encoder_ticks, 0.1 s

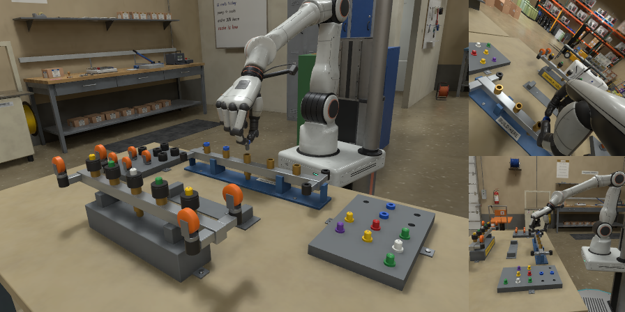R joints -6 -15 129 17 33 -44, 527 120 120, 8 4 -100, 91 40 9, 4, tips 25 47 154, 26 81 157, 9 64 89, -14 61 79, -31 59 72. Torso joints 404. Base. Camera 1085 815 402, -56 -76 -33, -79 61 -5
1979,1873,3513,2244,2424,1547,4,25,47,154,26,81,157,9,64,89,-14,61,79,-31,59,72,404,0,0,2048

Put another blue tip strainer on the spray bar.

1974,1872,3513,2230,2420,1562,0,25,55,150,28,72,152,9,64,90,-14,61,79,-31,59,72,404,0,0,2048
